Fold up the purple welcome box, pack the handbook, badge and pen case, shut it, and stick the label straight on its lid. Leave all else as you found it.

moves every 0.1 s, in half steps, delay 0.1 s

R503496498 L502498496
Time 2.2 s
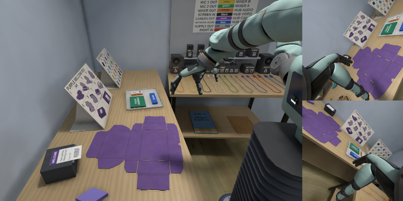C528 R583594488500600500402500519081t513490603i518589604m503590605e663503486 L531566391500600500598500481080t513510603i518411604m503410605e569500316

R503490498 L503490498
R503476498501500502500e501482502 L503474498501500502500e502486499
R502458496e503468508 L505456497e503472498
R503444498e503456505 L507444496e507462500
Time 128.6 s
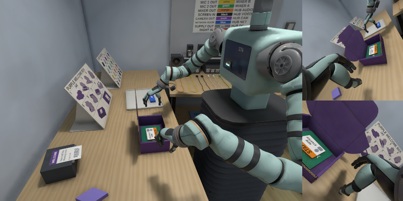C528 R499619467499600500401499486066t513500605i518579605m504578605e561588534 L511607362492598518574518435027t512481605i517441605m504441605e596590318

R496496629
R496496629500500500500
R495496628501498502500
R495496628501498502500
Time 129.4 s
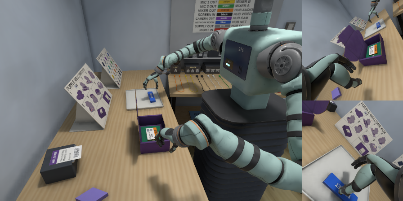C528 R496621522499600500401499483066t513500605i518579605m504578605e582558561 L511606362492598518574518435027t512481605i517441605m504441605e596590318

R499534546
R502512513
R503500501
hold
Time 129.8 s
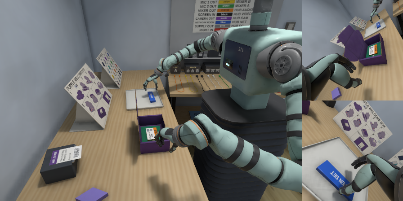C528 R496626528497600499401497483066t513500605i518579605m504578605e583558561 L511606362492598518574518435027t512481605i517441605m504441605e596590317

R503500498t500502500i500496500m500497500
R503520498i500498500m500499500
R502542499t500507501i500495501m500497500
R500546500t500503500i500498500
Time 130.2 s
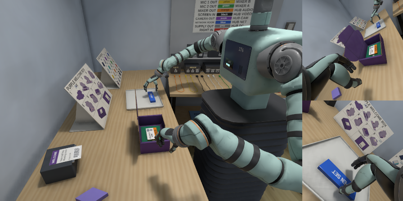C528 R496631528497600500401497483062t513502605i518576605m504577605e583562560 L511606362492598518574518435027t512481605i517441605m504441605e596590317

R500542500t500505500i500495500m500498500
R502534499t500498499i500500499
R503524498t500502500i500498500m500498500
R503514501t500498500i500502500m499500500
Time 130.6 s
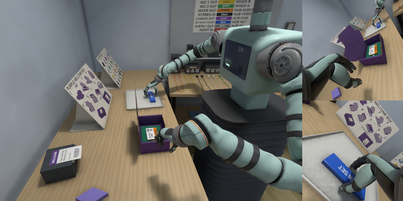C528 R496639528497600499401497483057t513505605i518573605m504575605e583567558 L511606362492598518574518435027t512481605i517441605m504441605e596590317

R503508501
R502502499t500499500
hold
hold
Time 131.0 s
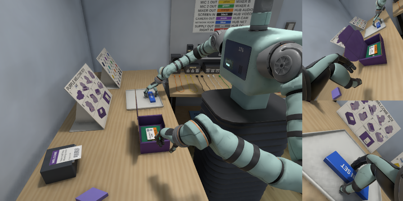C528 R496641528497600500401497483058t513504605i518574605m503575605e583569557 L511606362492598518574518435027t512481605i517441605m504441605e596590317

Rm501500500
hold
hold
R502496499
hold
R502496499
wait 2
Rt500504500i500495500m500495500
hold
Ri500495500m500495500
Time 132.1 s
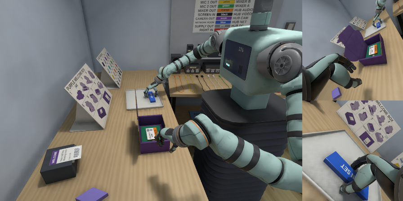C528 R496641528497600500401497483054t513506605i518572605m504573605e583569557 L511606362492598518574518435027t512481605i517441605m504441605e596590317

Rt500504500i500495500m500495500
Rt500504500i500495500m500495500
Ri500495500m500495500
Rt500504500i500495500m500495500
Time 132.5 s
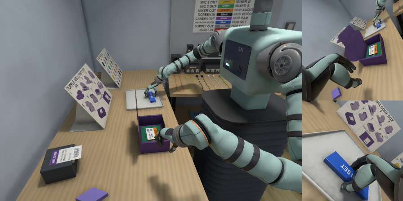C528 R496641528497600500401497483043t513510605i517565605m504566605e583569557 L511606362492598518574518435027t512481605i517441605m504441605e596590317

Rt500504500i500495500m500495500
Rt500504500i500495500m500495500
Rt500504500i500495500m500495500
Rt499500500i500499500m499500500
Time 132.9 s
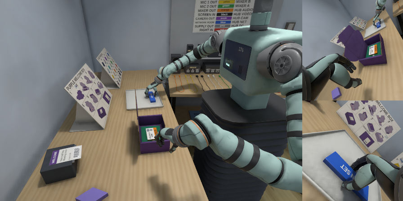C528 R496641528497600500401497483035t513513605i517560606m504561606e583569557 L511606362492598518574518435027t512481605i517441605m504441605e596590317

Rt500507499i500497499m500499499
Rt501514498i500493499m500497499
Rt501518496i500490497m500495498
R502492499
R502486499t501517496i500488497m500493498
R502472499
